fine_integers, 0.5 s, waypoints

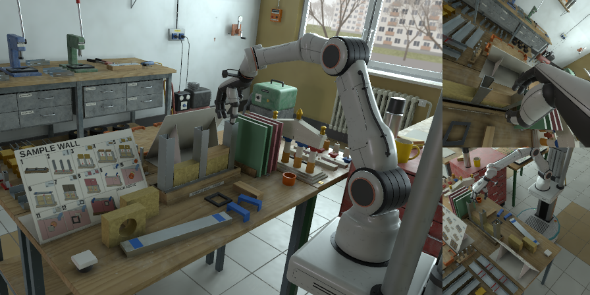R 750 -253 314, -2 -2 -100, 92 -38 -1, 62, tips 21 25 176, 33 108 178, 9 108 178, -14 57 94, -30 56 84. Base. Camera -141 936 759, 56 -74 -36, -77 -63 9
75013,-25339,31367,26080,17396,-410,6198,2093,2496,17644,3345,10805,17790,903,10843,17844,-1389,5671,9371,-3019,5583,8439,0,0,0

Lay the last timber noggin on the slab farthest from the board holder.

69878,-27485,28317,29181,12765,-1111,6181,2089,2515,17642,3342,10807,17787,901,10844,17839,-1395,5667,9363,-2984,5585,8382,0,-1,0
